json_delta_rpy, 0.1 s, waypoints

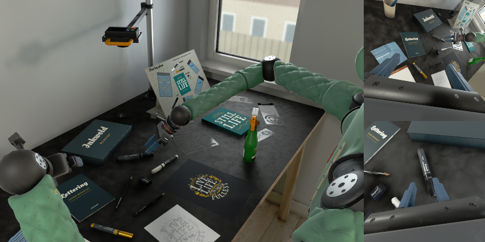R 868 -75 59, 54 42 -73, 61 -79 0, 40. L 773 468 345, 41 -67 -62, -68 -68 28, 110. Base. Camera 174 901 882, 41 -76 -50, -88 -48 1

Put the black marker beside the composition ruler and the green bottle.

{"right": {"position": {"x": 0.3, "y": -2.5, "z": -1.0}}, "left": {"position": {"x": 0.5, "y": 0.3, "z": -0.3}, "rotation": {"roll": 0.1, "pitch": -0.1, "yaw": 0.0}}}
